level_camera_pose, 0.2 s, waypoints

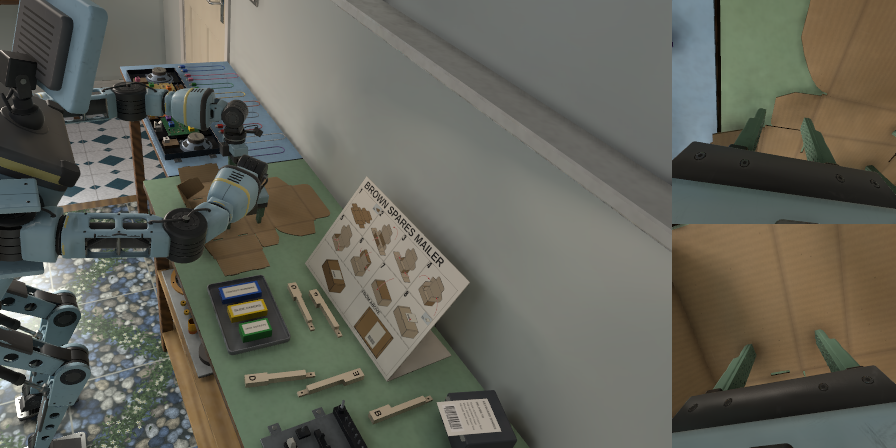R -134 1001 1268, -9 98 18, 89 0 45, 83. L -191 983 1481, 3 100 -8, 45 -9 -89, 50. Base. Camera 1017, 8 61 79, 99 -14 0
R466750567491598518589500545083 L452746620503600492545491411050 B500500500

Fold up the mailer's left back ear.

R466754567489598517589502546084 L453752620
